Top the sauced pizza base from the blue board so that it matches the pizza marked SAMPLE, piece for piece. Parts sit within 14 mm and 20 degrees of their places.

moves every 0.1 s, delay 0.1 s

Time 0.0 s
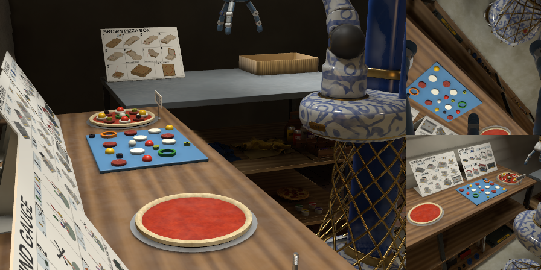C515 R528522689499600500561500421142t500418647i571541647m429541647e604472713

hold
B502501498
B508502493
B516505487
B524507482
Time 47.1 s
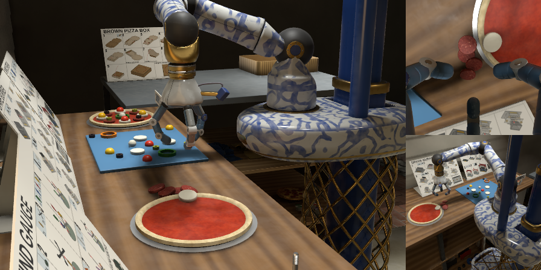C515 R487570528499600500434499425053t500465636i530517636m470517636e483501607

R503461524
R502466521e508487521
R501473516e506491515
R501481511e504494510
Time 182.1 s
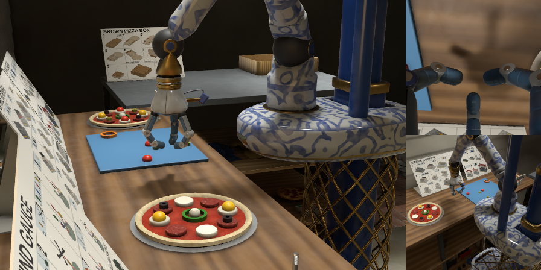C515 R478584557500600499482499402029t500477632i519511632m480511632e532462571

R484502558501514500500i501500500
R485503558501513500500
R484505558501511500500
R485506557501510500500e478506516
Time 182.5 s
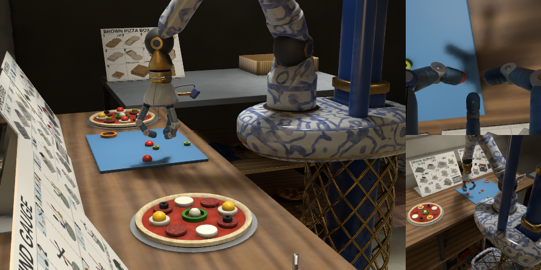C515 R471585583500600499462499407030t500477633i520512633m480511633e524461580

R487507550501508500500e480508514
R489508541500505500500e481508514
R492509528500503500500
R496509518
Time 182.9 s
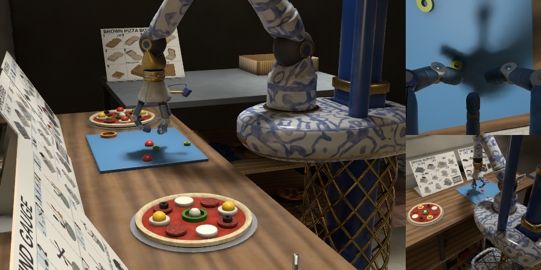C515 R465588605500600499451500413030t500477633i520512633m480511633e515464587

R498505508
hold
R500500500
hold
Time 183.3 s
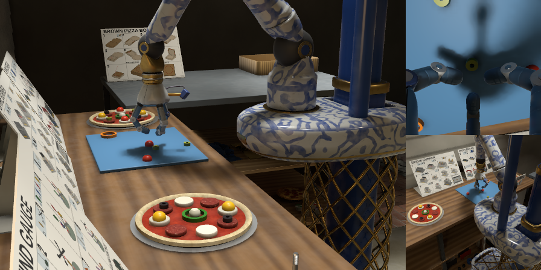C515 R464591610501600500450500413030t500477633i520512633m480511633e511466589

R500502500
R500510500
R501518501
R501521501
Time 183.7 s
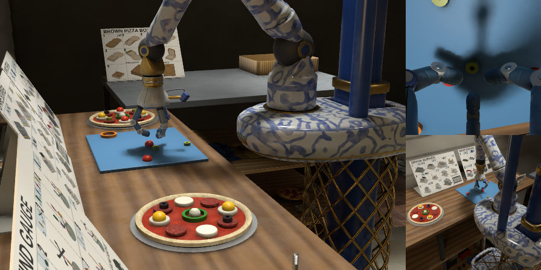C515 R464594610500600500450500413030t500477633i520512633m480511633e510467589

R500520500
R500514500
R500508500
R500504500
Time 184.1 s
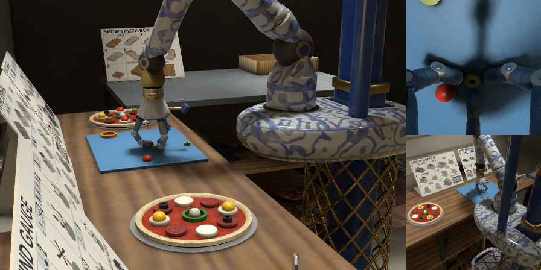C515 R464602610501600500450500413030t500477633i520512633m480511633e505471590

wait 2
Rt500503500i498499500m503499500
Rt500505500i496497500m504498500
Rm504498500
Rt500504500i496497500m504497500
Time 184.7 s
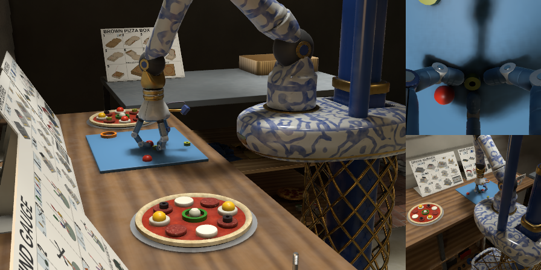C515 R464602610500600500450500413026t500480633i519511633m482510633e504472591

Rt500503500i495498500m504497500
Rt500503500i495498500m504498500
Rt500504500i495498500m505498500
Rt500500499i499499499m502499499
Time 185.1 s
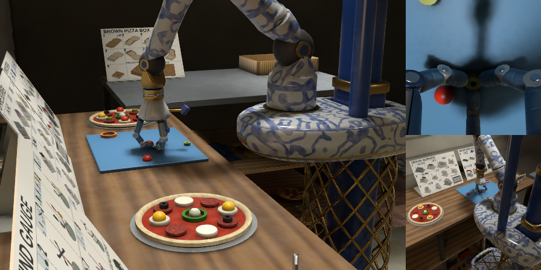C515 R464602610500600500450500413016t500484633i514508633m486508633e504472591

Rt500502498i496498497m504498497
Rt500504496i493496494m507496494
hold
R500496500
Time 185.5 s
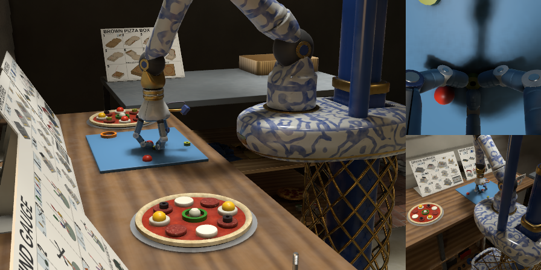C515 R464602610500600500450500413014t500484632i513507632m487507632e504472590

R500491500
R500482500
R500477500
R501484500
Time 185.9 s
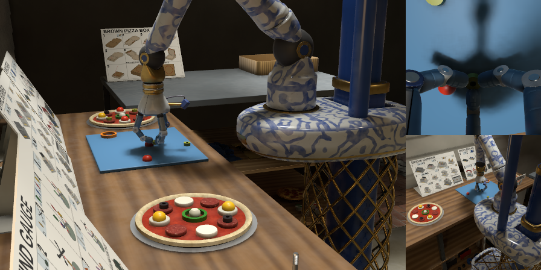C515 R464597610500600500450500413014t500485632i513507632m487507632e507469590

R500495500
hold
hold
R501493493
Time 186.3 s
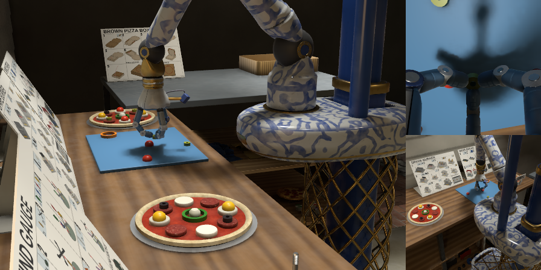C515 R464594610500600500450500413014t500485632i513507632m487507632e510467590

R503487484
R505485472e518492484
R506487461500499500500e520493479
R508489450e522495477
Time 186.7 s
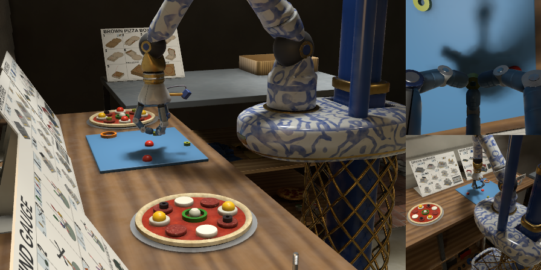C515 R465589601500600500450500413014t500485632i513507632m487507632e515465586

R510491444500498500500
R510493441
R509495441500498500500
R509497441
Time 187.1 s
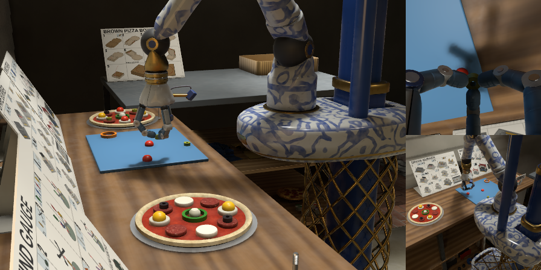C515 R469585576500600500453500412014t500485632i513507632m487507632e524463576

R510498441499498500500e515507476
R510498441499497500500e514509475
R510499441499497500500e512511476
R510500441499498500500
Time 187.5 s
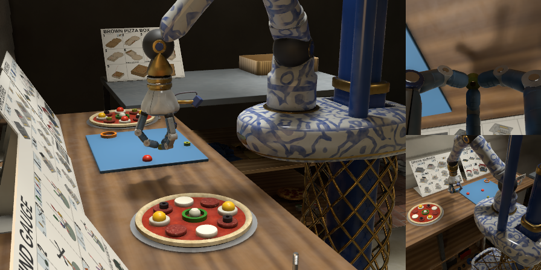C515 R474584550500600501456500410014t500485632i513507632m487507632e531466565

R509500441499498500500
R509501441500497500500
R510502440t500504498i494495495m505496496
R510502441499498500500e507522476
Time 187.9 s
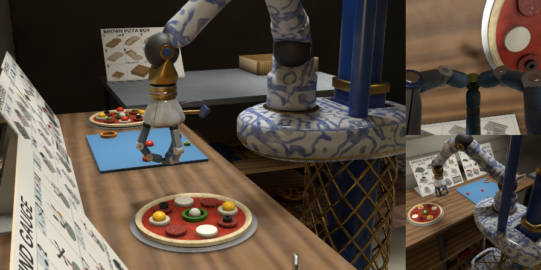C515 R478584523500600501459501409014t500485632i513507632m487507632e536473554

R509503441e506525477
R509506441499498500500e503529477
R509507443499498501500
R508509447498498501500
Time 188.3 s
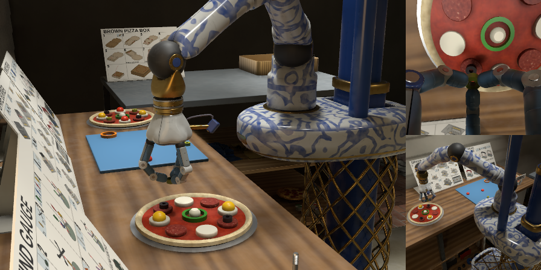C515 R482586497501600501461502408014t500484632i513507632m487507632e538485543

R507511453
R505515464499499500500
R503518474
R501519486
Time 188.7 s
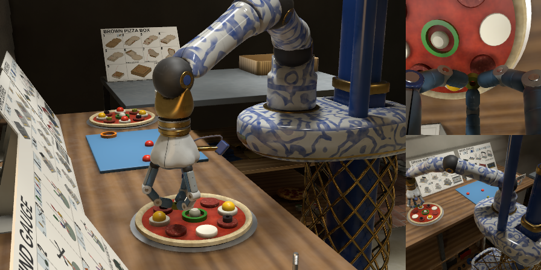C515 R486592478500600501463501407014t500484632i513507632m487507632e536500536

R500519496
R499514500
R499509501t500503498i495497497m504497497
R499504501t500501499i498499499m501499499
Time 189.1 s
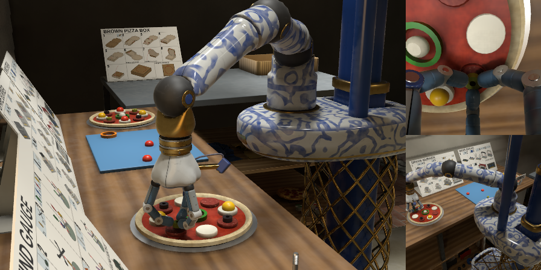C515 R486599475500600501463501407014t500484632i513507632m487507632e534507534

Rt500499500i501500500m499500500
Rt500498500i501501500m499501500
Rt500497500i502501500m498502500
Rt500497500i503501500m497502500
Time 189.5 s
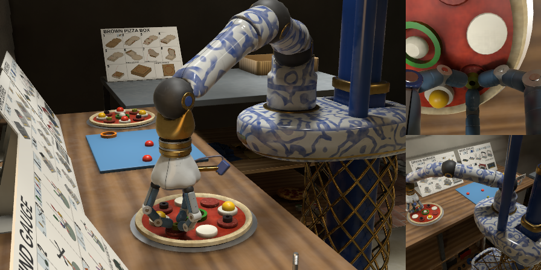C515 R486600475500600500463500407016t500483632i514507632m486507632e534507534

R500500500t500497500i504502500m496502500
Rm497502500
Rt500499501m498502501
hold
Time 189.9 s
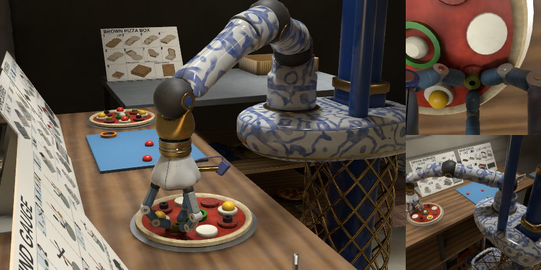C515 R486600475500600500463500407024t500480632i518509632m483510632e534507534

Ri500501500
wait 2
R500490500
R500480503t500497500i502501501m498501500
R500475516500501500500
R500475530m498501500e513463511
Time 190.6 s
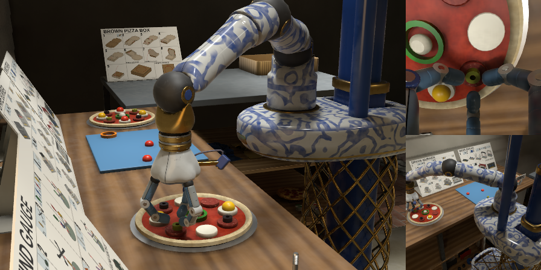C515 R486596476500600500463500407025t500479633i518510632m482510633e535504534

R500479545500503500500i501501500
R500485556500505500500
R500489561501505499500
R500492563501506499500
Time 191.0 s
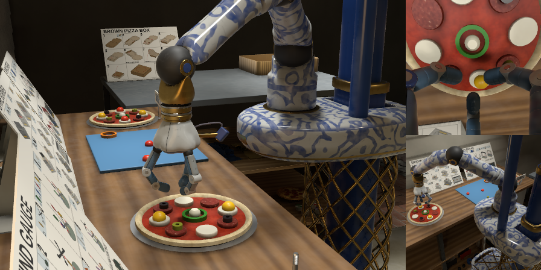C515 R486587494500600499459499409030t500477633i519511633m480511633e540485542

R500495563501507500500e505470524
R500496563501507500500e504475523
R500498562502507499500
R500499562502507499500
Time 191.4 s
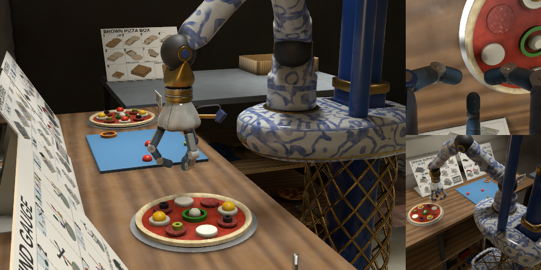C515 R486584522500600498450498413030t500477633i520512633m480511633e542471554

R500499563501508500500
R500499562501508500500
R500500562501508499500e494487522
R500501562501508499500
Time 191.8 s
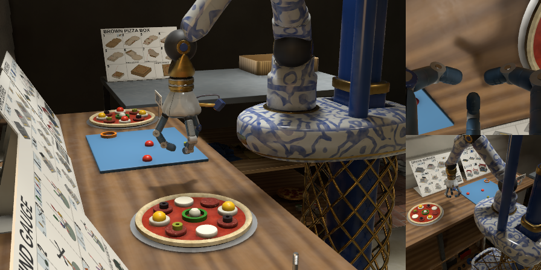C515 R486584549500600499441499419030t500477633i520512633m480511633e540462566

R500501563501508500500
R500501563501508500500
R500502562501507500500
R500503562501507500500
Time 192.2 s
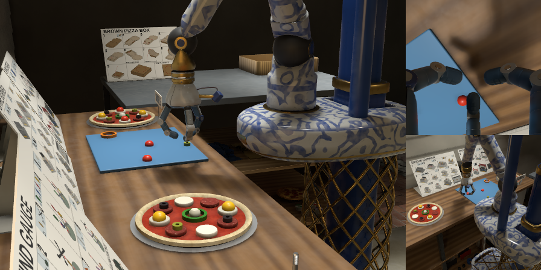C515 R486585580500600499431499428030t500477633i520512633m480511633e534456581

R500505562501506500500e484500519
R499506560501505500500
R500507553501504499500
R500508545501503500500
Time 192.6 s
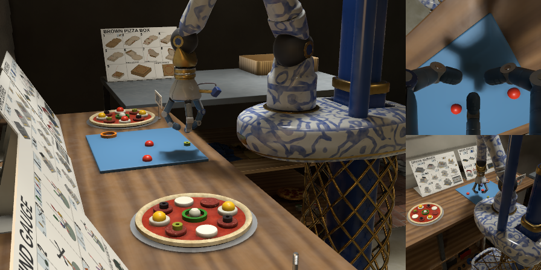C515 R486587603500600499426499433030t500477633i520512633m480511633e529456588

R500510531
R500509519
R499505509
R500502503
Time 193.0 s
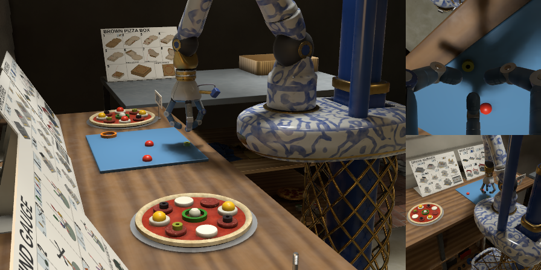C515 R486590618500600499424499435030t500477633i520512633m480511633e521458595

hold
hold
R500510501
R500520502
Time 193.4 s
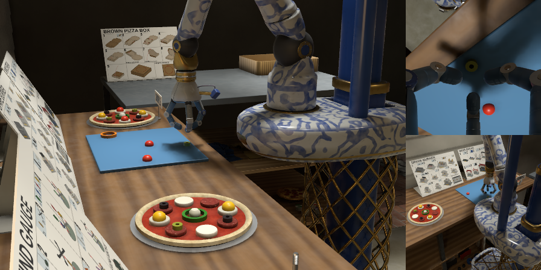C515 R486591619500600500424499435030t500477633i520512633m480511633e521458595

R499522501
R500519500500500500500
R500514500
R500509500
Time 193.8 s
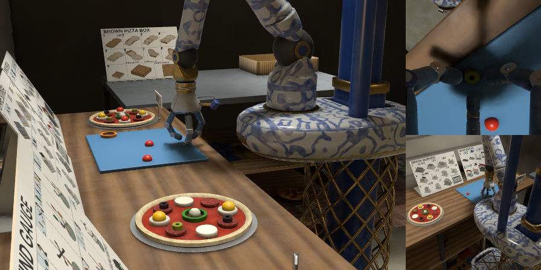C515 R486600619500600500424500435030t500477633i520512633m480511633e512463598

hold
hold
hold
R500500500t500504500i497498500m503499500
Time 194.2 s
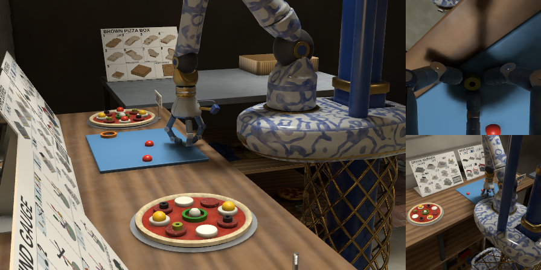C515 R486602619500600500424500435030t500477633i520512633m480511633e510464599

Rt500506500i496497500m505497500
Ri496497500
Rt500504500i495497500m505497500
Rt500504500i495497500m505497500
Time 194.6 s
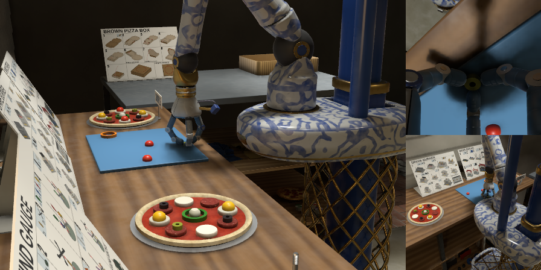C515 R486602619500600500424500435020t500482633i516509633m484509633e510464599

Rt500504500i495497500m505497500
Rt500500499i499499499m501499499
Rt500501498i496498497m504498497
Rt500503497i494496495m506497495
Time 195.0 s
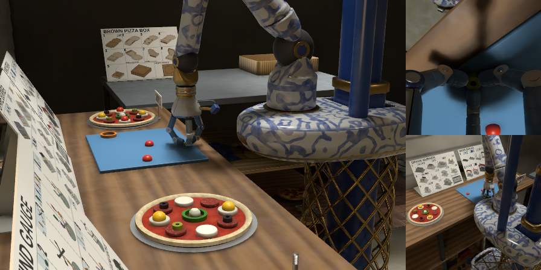C515 R486602619500600500424500435016t500484633i514508634m486507634e510464599

Rt500505496i492496494m508496494
R500499500t500505497m507497495
R500496500
R500491500i493497496m506497496
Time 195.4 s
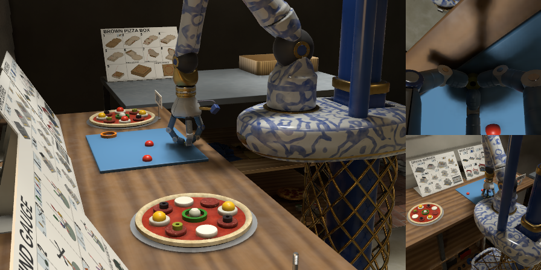C515 R486602619500600500424500435014t500484632i513507632m488507632e510464599

R500482500
R500476500
R500484500
hold
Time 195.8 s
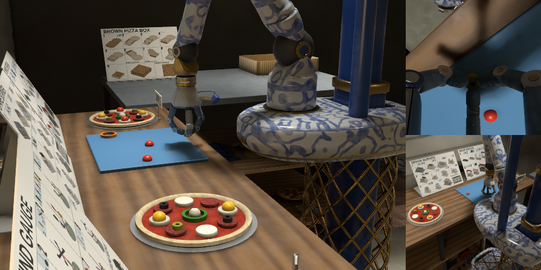C515 R486594619499600500424499435014t500484632i513507632m487507632e517460597

hold
hold
R501493493
R502486484500499500500e517493486
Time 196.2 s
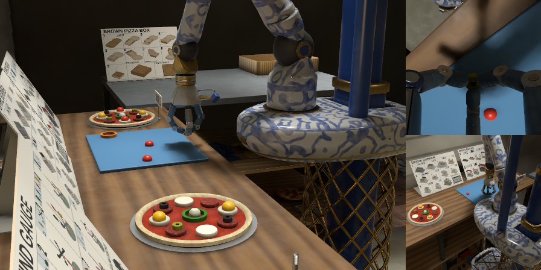C515 R486594619500600500424500435014t500484632i513507632m487507632e518460596

R505485472500495500500
R506487460500491500500
R507489450500487500500
R508491443500484499500
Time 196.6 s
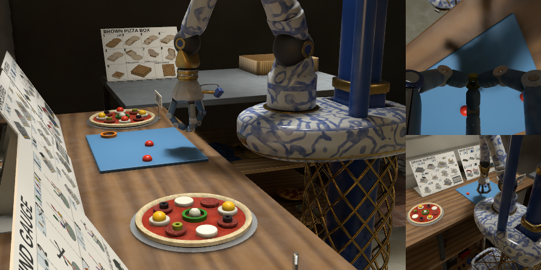C515 R488587604500600500431500428014t500484632i513507632m487507632e527456590

R509493440500481499500
R509495439500478500500e520500482
R509496439499477500500e516502481
R509498439499476500500e512504481
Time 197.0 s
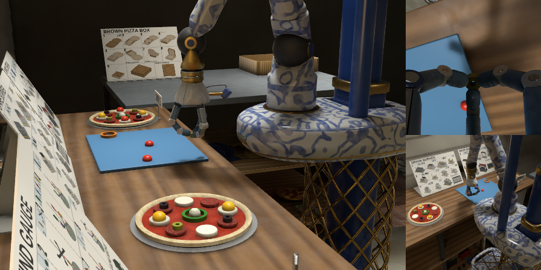C515 R493584574500600501460501408014t500484632i513507632m487507632e539455579

R508499439499475500500e509506481
R508501439499475499500e506508480
R509502440499477499500i493496495e504511478
R509503440499478500500e503512477
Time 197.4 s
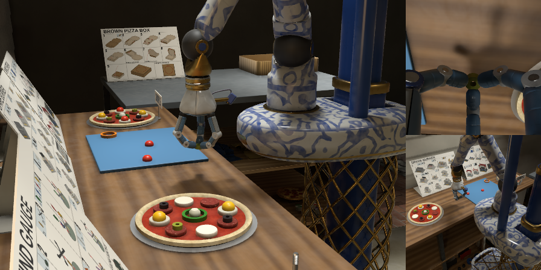C515 R496585550500600501492501400014t500484632i513507632m487507632e542458572

R508505439499479500500e502515475
R508508440499481500500e501518473
R508510445498484500500e500520475
R506511451498488500500e499520477
